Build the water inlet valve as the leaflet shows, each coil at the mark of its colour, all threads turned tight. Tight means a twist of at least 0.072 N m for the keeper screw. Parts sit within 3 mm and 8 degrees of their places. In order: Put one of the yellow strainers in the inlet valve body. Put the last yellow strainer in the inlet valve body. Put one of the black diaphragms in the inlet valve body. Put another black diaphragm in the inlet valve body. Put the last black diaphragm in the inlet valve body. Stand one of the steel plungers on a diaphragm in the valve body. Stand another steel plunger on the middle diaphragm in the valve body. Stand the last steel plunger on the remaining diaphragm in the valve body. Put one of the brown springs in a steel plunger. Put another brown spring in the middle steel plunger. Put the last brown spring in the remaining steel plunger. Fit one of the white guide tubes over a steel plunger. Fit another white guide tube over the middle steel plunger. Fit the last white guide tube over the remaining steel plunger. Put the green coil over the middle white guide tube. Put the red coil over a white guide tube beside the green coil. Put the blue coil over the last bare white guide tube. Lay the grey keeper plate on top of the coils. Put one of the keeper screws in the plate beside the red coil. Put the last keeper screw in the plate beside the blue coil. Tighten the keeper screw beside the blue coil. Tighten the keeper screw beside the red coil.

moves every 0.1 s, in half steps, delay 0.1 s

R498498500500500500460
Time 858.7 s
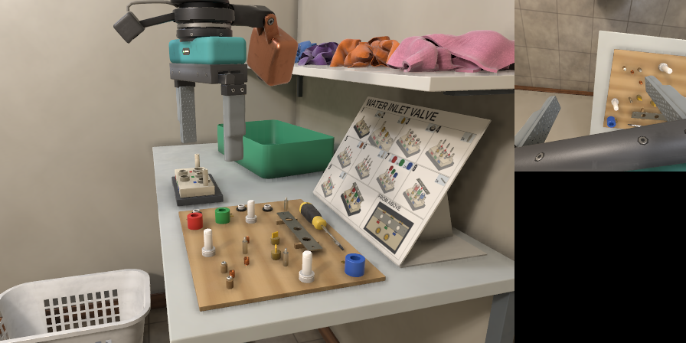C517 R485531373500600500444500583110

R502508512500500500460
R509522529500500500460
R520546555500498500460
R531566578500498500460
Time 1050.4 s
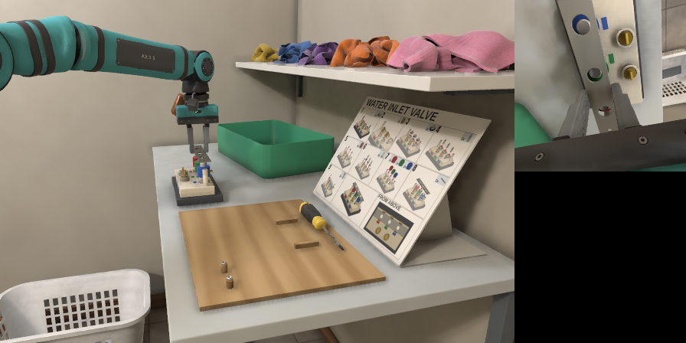C517 R459569527500600500403500474029

hold
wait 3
R501496496
hold
R501494496
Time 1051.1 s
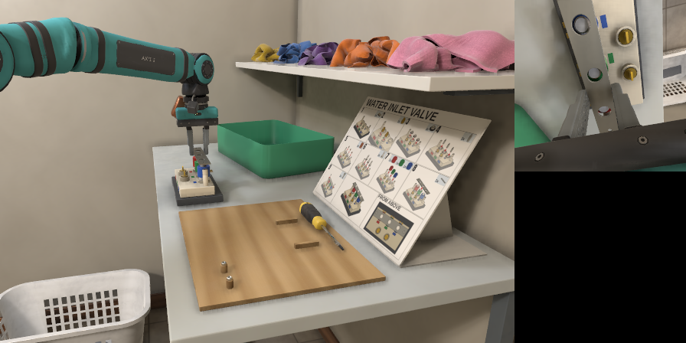C517 R459570527500600500403500474029

hold
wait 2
R500498498
R500502498
R498506500
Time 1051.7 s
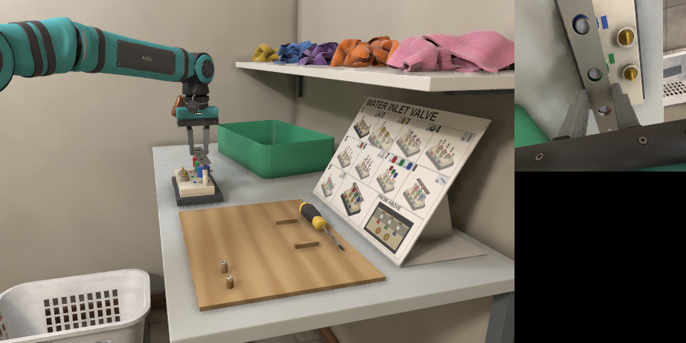C517 R459570527500600500403500474029

hold
R500502498
R499500496
R499500496
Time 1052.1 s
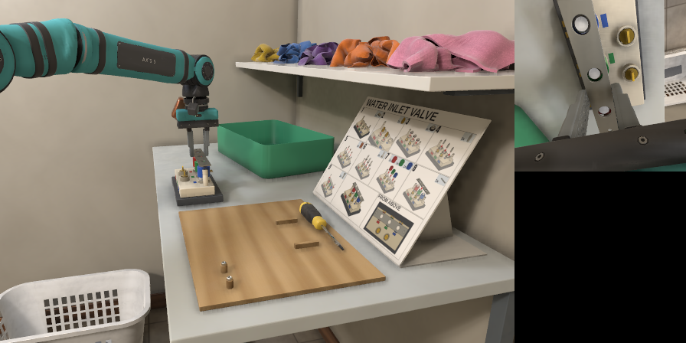C517 R459571527500600500403500474029

R500504498
R500506498
R500510498
R499508496
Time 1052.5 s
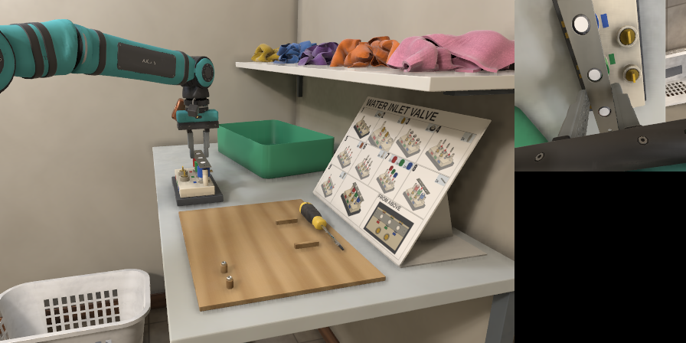C517 R459572527500600500403500474029

hold
R500500498
R500498498
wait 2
R500498498500500500510
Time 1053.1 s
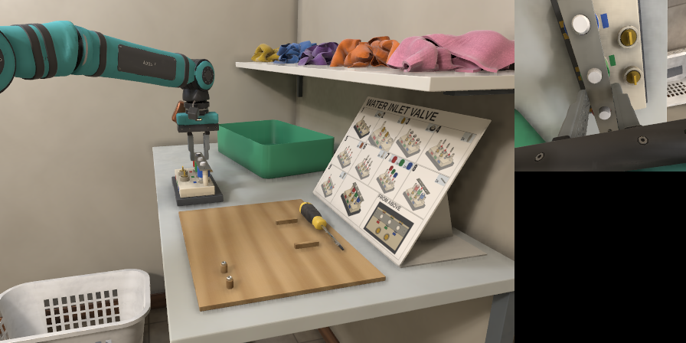C517 R459574527500600500403500474029

R500498498500500500507
hold
hold
R499492496
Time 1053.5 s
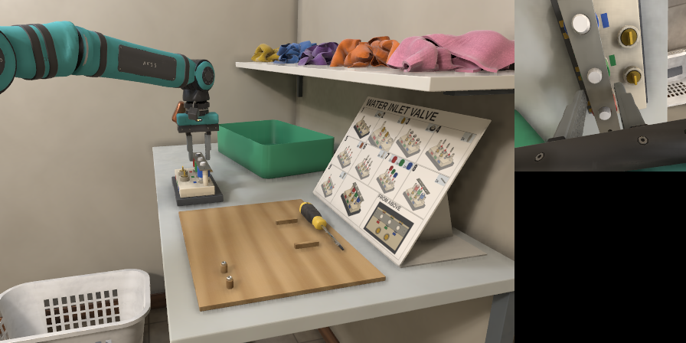C517 R459574527500600500403500474036

R499484496
R501474486500502500500
R506462464500508500500
R514462430500516500500
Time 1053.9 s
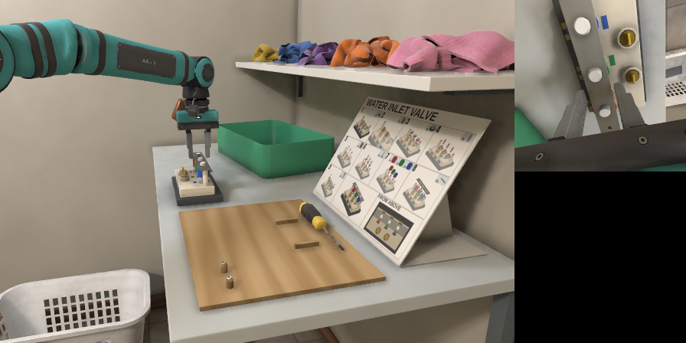C517 R459571526500600500403500475036

R521470392502524500500
R524486367502530500500
R528498353500536500500
R528506353498540500500
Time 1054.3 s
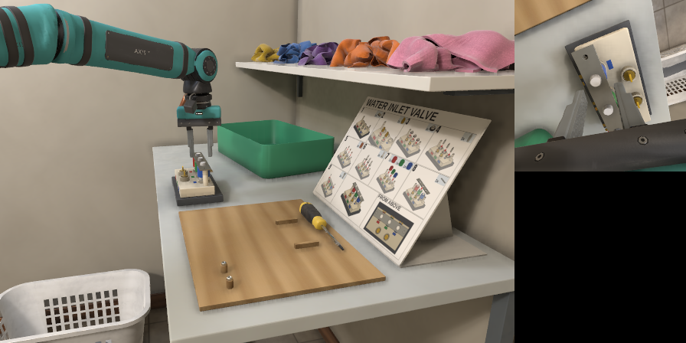C517 R464567507500600501401500490036

R530510352498544500500
R528514353500546500500
R528514353500550498500
R528516353500550498500
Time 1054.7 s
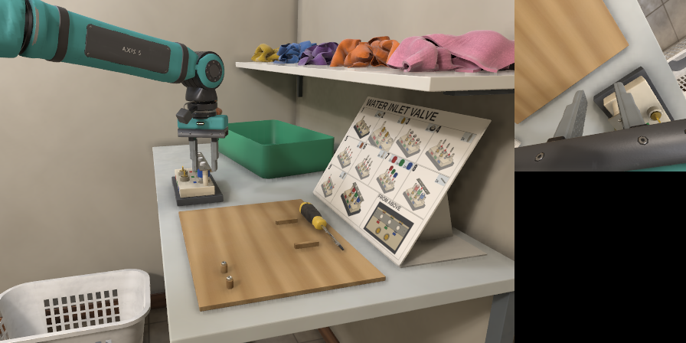C517 R469570481500600501402500517036

R530516352498550500500
R530518352500550500500
R530520352498550500500
R528520353498546498500
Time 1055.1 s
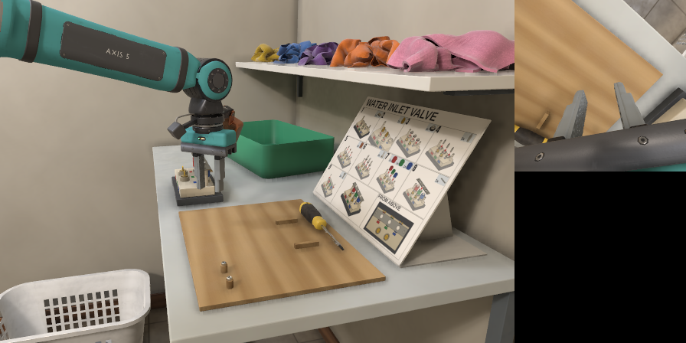C517 R475573454499600501412499547036

R528520353498544498500
R528520354500540498500
R528522356500538500500
R527524369498530500500
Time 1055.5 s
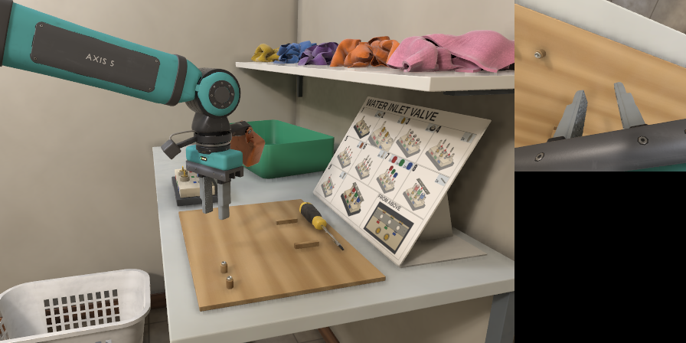C517 R481577428500600501428499570036

R522526386498524500500
R517526414498514498500
R510526443
R507522470
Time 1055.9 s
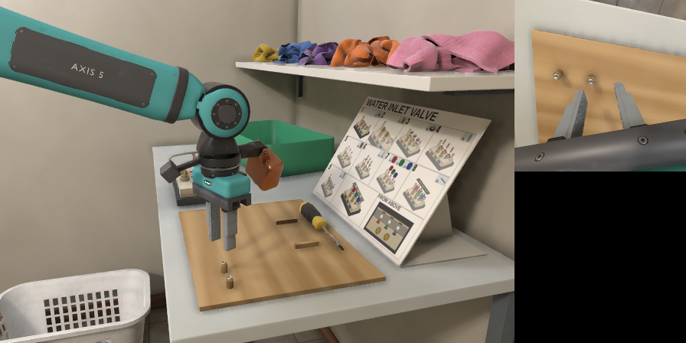C517 R485582409500600501439499579036

hold
hold
hold
hold
hold
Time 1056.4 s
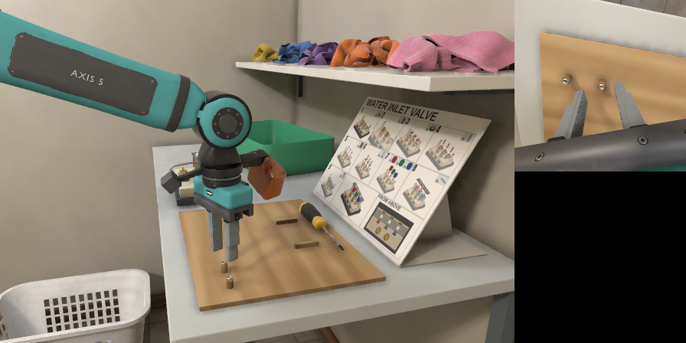C517 R486585407500600500439500579036

R496498503
hold
R496498503
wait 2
R498508500500500500484
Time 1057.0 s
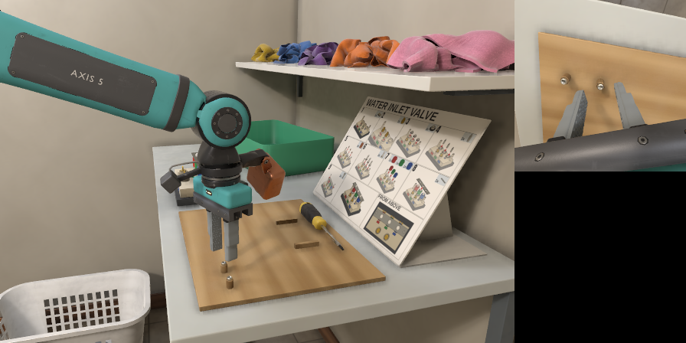C517 R485585407500600500439500579036

R498520500
R498526502
R498522500
hold
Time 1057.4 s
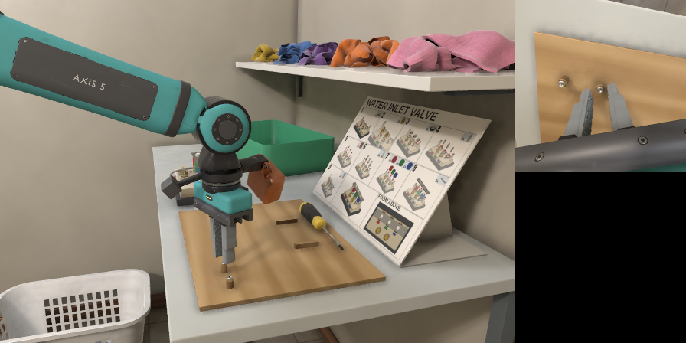C517 R486588407500600500439500579020

hold
hold
R498498500500500500480
hold
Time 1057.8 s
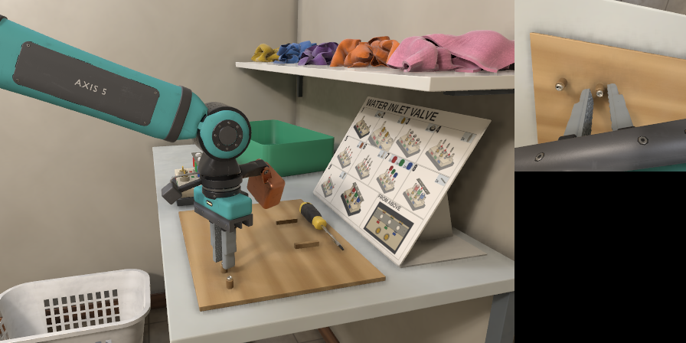C517 R485589407500600500439500579020

hold
hold
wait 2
R498470500
R499442504
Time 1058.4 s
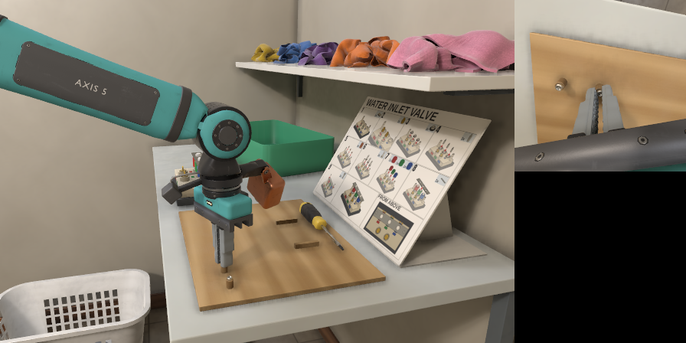C517 R485589407500600500439500579007

R493430526500502500500
R486440555500504500500
R479454593500506500500
R474460623500508500500
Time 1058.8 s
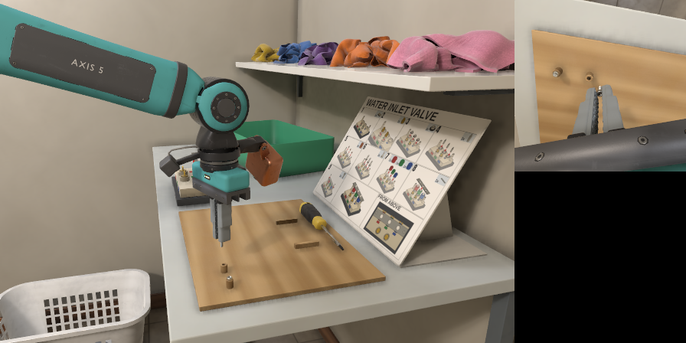C517 R484579413500600500440500580007

R469466640500510500500
R468470644502512500500
R468474644502512500500
R468476646502514500500
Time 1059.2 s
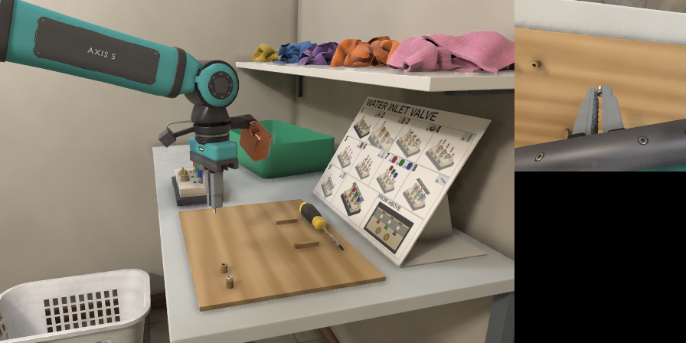C517 R479573438500600499445501584007

R468478646502514500500
R468478646502514502500
R468478646502514502500
R470478646502516500500
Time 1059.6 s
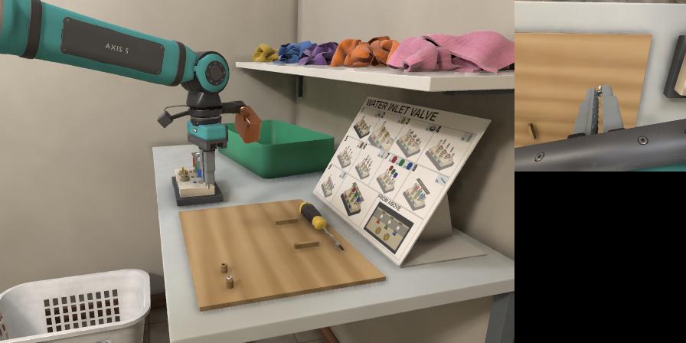C517 R473569464500600500452500588007

R470478646500516500500
R470478646500516500500
R468480646502514502500
R468480644502514502500
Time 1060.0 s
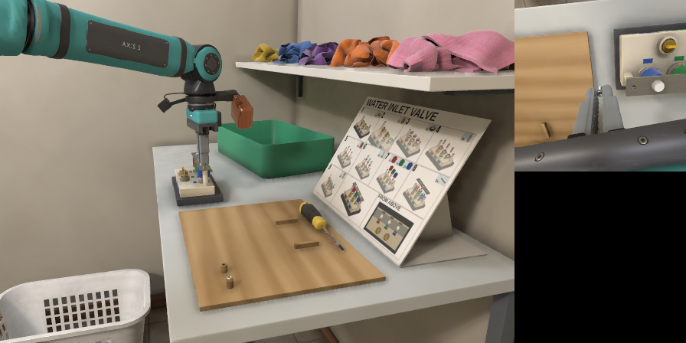C517 R467565491500600499461501592007

R468480644502512500500
R470484644502512500500
R469490642502512500500
R470494638500510502500
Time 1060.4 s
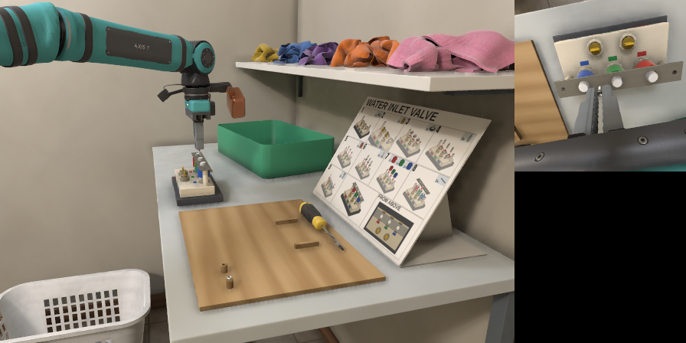C517 R461562517501600500469500595007

R473502621500508500500
R480512599
R485522564502504500500
R492524534
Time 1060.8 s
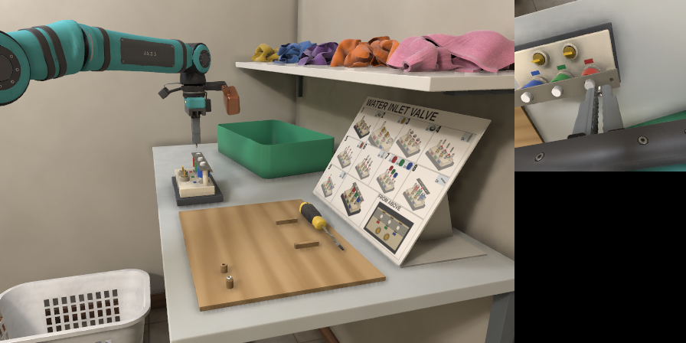C517 R456564539501600499473501596007

R496518511
hold
hold
hold
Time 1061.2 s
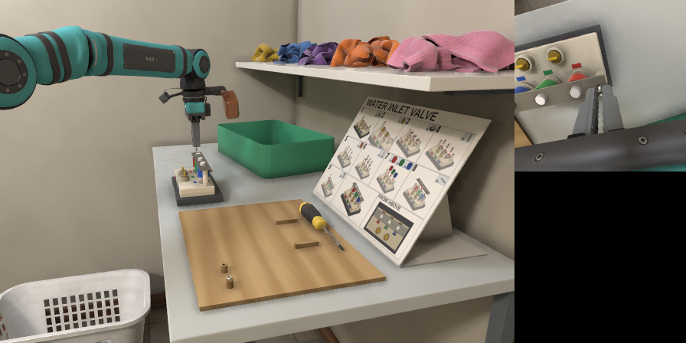C517 R455567542500600500474500597007

hold
hold
hold
R501496496
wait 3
R499498496
R499502496
R501506496
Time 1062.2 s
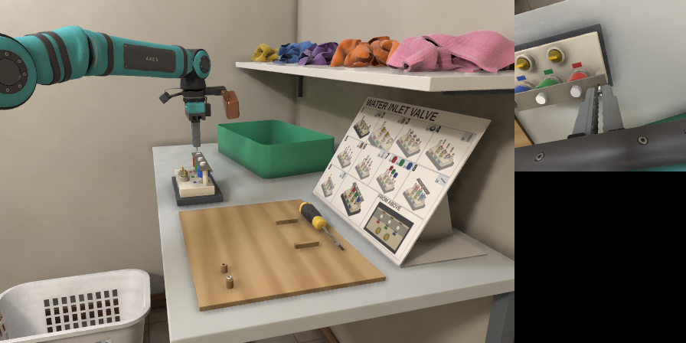C517 R455567541500600500474500597007

hold
R500502498
R500500498
R500500498
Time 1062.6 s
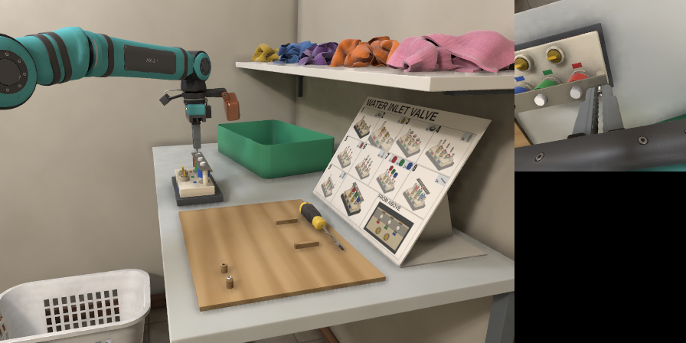C517 R456568541500600500474500597007

R500502498
R500502498
R499504496
R499504496
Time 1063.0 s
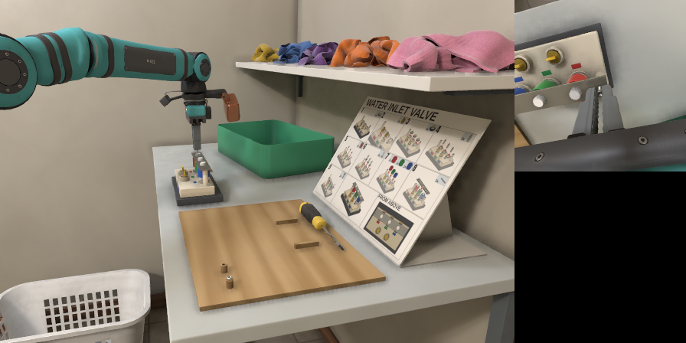C517 R456569541500600500474500597007

R499504496
R500504498
R500506498
R500506498
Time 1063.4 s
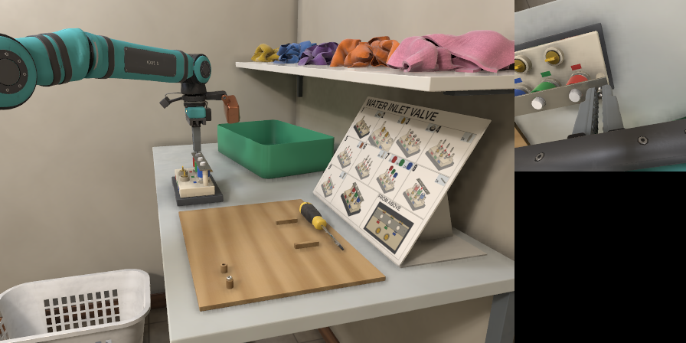C517 R456571541500600500474500597008

hold
R500496498
hold
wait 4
R499496496500538500500
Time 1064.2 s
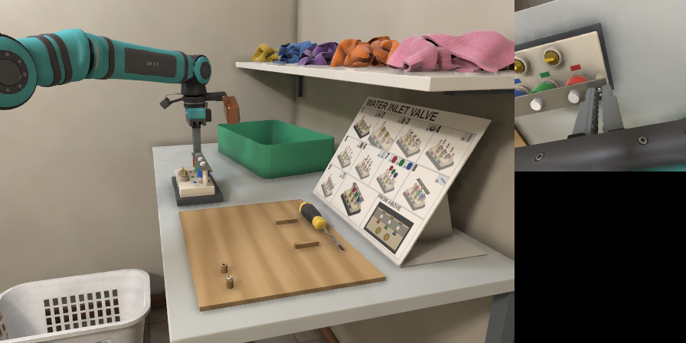C517 R456571541500600500474500597007

R499496496500578500500
R499496496500608500500
R500496498500612500500
R500496498500612500500
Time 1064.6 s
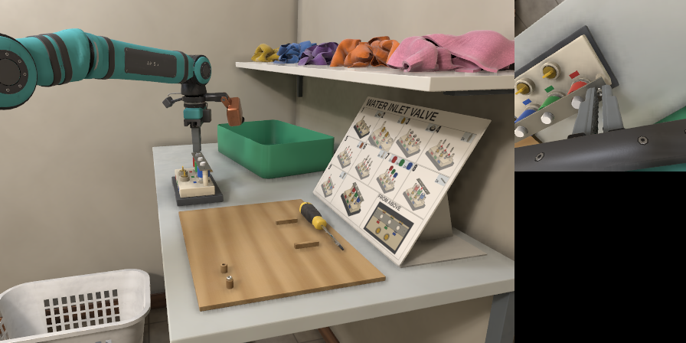C517 R456571541500600500512500599007

R500496498500612500500
R500496498500614500500
R500496498500614500500
R500496498500614500500
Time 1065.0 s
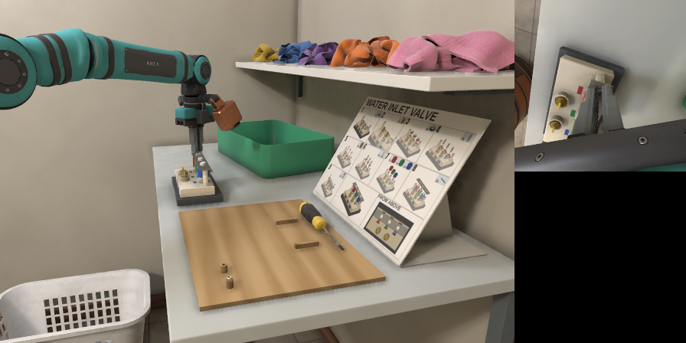C517 R456571541500600500574500567007

R500496498500612500500
R500496498500612500500
R500496498500606500500
R500496498500574500500
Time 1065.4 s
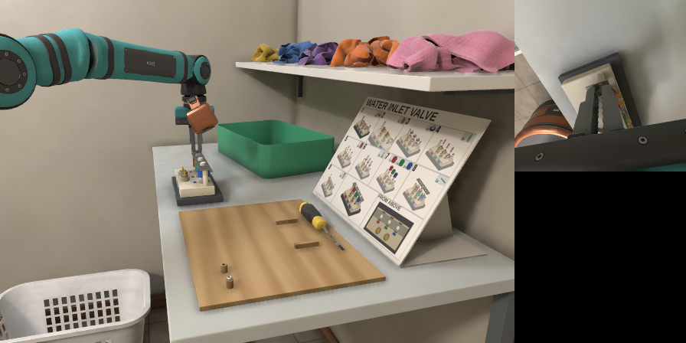C517 R455571541500600500600500503007

R500496498500536500500
hold
hold
hold
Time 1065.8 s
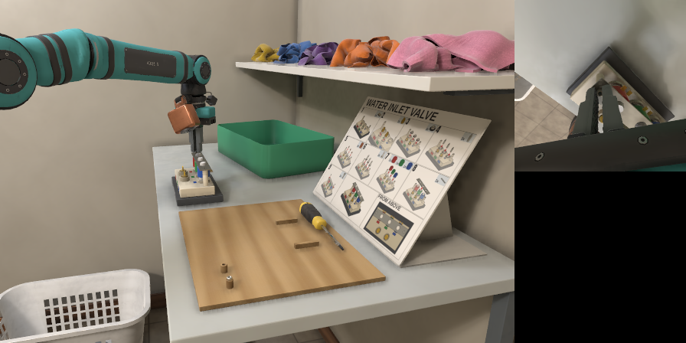C517 R455571541500600499595500470007

R502496498502500500513
hold
hold
hold
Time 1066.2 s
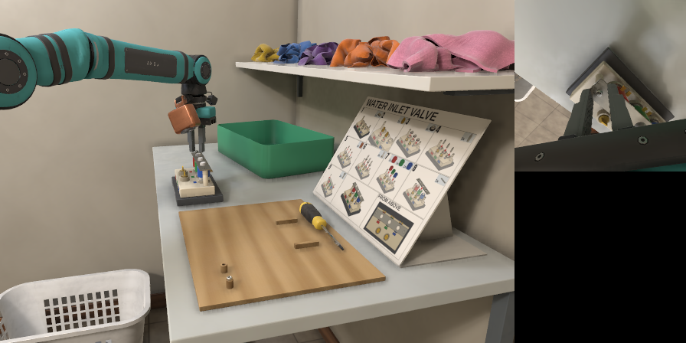C517 R456571541500600500595500470020

R498494498
R498490498
R501478486500498500500
R506466464500492500500
R514462430500482500500
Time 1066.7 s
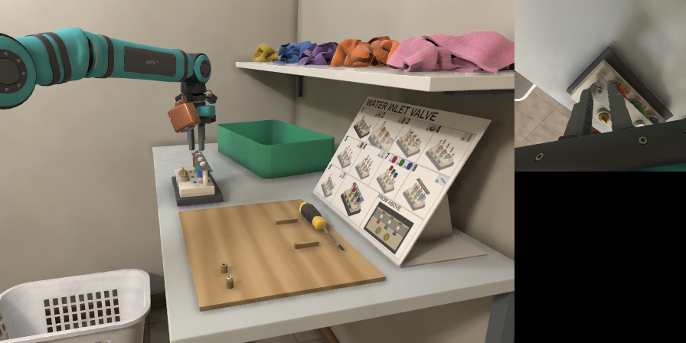C517 R456569540500600500596500471020

R521468394500474500500
R528482367500466500500
R530494354500458500500
R530504352500454500500
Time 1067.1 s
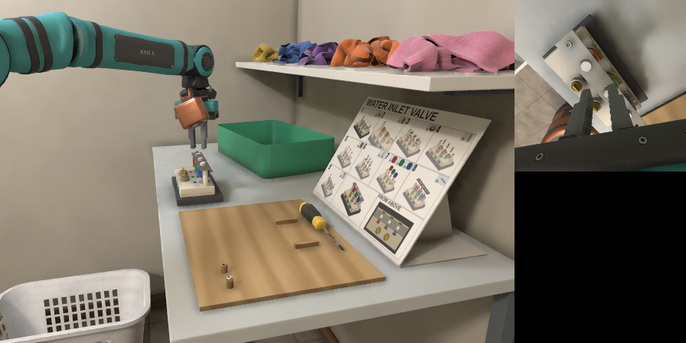C517 R460565521500600500599500488020

R530510352500450498500
R530512352500446498500
R529512350500444498500
R529514350498442500500
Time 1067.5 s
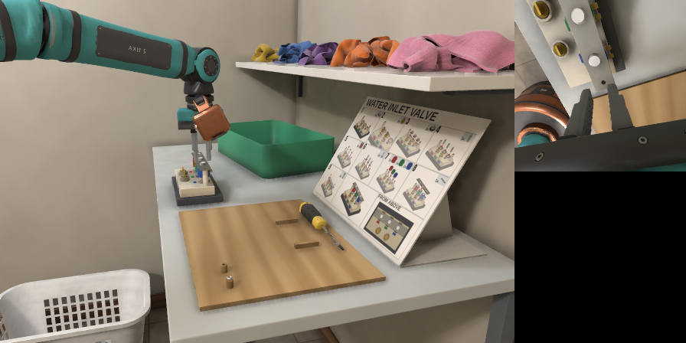C517 R466567495500600501598500520020

R530514352498440500500
R530516352498438498500
R530516352500438498500
R530516352500438498500
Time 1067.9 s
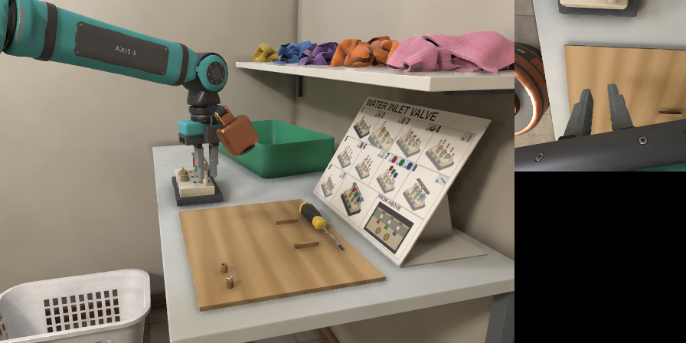C517 R472570469500600500584500555020

R530514352500440498500
R530516352498442498500
R530516352498444498500
R530516354500446498500
